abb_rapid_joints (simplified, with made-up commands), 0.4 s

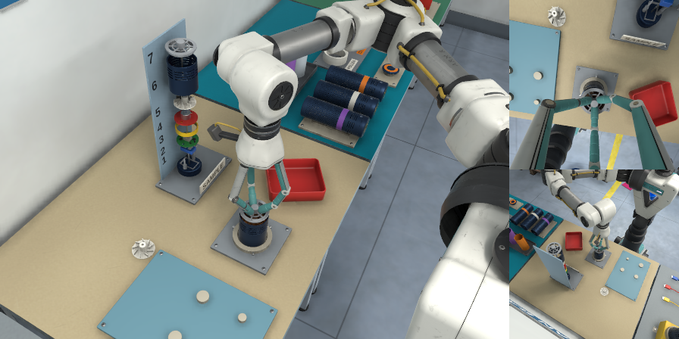R joints 103 40 -89 117 -85 93 -3, 422 -75 109, 0 0 -100, -17 -99 0, 10, tips 0 -11 199, 11 5 199, -9 6 199. Torso joints 249. Camera 121 382 785, 39 -57 -72, -79 -61 6
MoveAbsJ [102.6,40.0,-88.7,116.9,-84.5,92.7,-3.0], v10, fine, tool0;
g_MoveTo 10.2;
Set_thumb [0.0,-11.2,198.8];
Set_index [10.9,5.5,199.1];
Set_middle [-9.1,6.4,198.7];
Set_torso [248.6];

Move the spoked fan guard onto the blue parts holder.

MoveAbsJ [104.4,30.7,-88.6,109.8,-82.8,93.0,-0.8], v150, fine, tool0;
g_MoveTo 0.0;
Set_thumb [0.0,-3.6,196.5];
Set_index [-1.6,-1.5,193.6];
Set_middle [0.3,-1.6,194.2];
Set_torso [249.5];
